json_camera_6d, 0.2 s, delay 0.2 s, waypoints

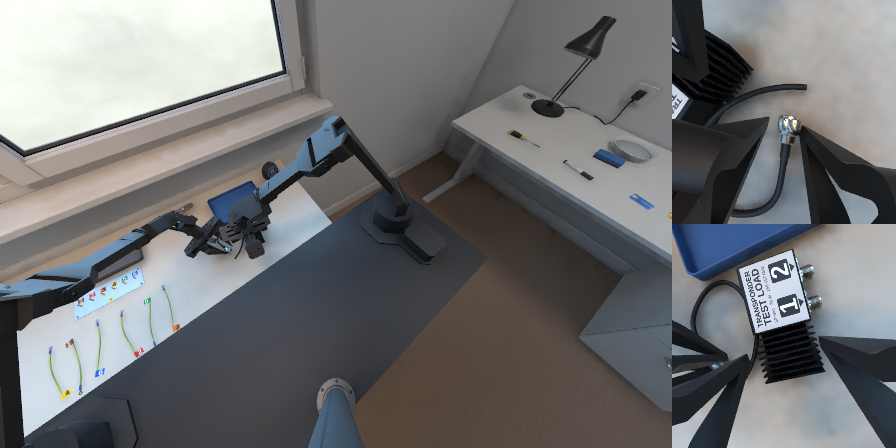R -306 33 801, -20 29 94, 87 -38 30, 66. L -397 87 813, 46 49 74, -60 79 -15, 30. Camera 752, 0 -53 -85
{"right": {"position": [-0.306, 0.033, 0.801], "rotation": [-0.444, -0.878, 0.179, 0.874, -0.381, 0.301], "gripper": 0.066}, "left": {"position": [-0.397, 0.087, 0.813], "rotation": [0.658, 0.371, -0.656, -0.597, 0.788, -0.153], "gripper": 0.030}}

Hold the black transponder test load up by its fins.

{"right": {"position": [-0.302, 0.033, 0.802], "rotation": [-0.447, -0.874, 0.189, 0.877, -0.388, 0.284], "gripper": 0.066}, "left": {"position": [-0.396, 0.086, 0.813], "rotation": [0.706, 0.334, -0.625, -0.540, 0.825, -0.168], "gripper": 0.030}}
